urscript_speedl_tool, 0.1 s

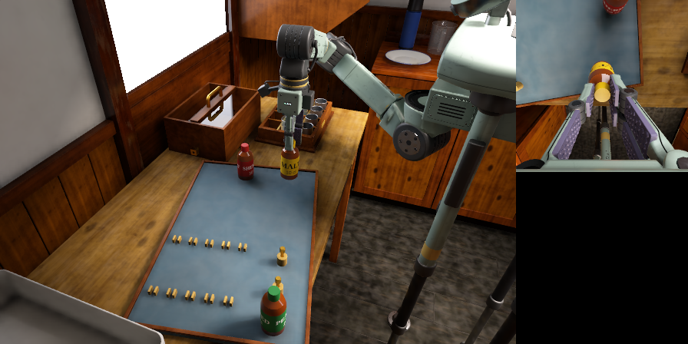R 80 488 794, 0 100 -1, 35 1 94, 20. Base. Camera 665, 0 59 80, 100 1 0

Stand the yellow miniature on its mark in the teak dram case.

speedl(in_tool([0.083, 0.203, -0.042, 0.00, 0.00, 0.00]), a=5)
rq_move(224)
set_base([0.000, 0.000, 0.00])
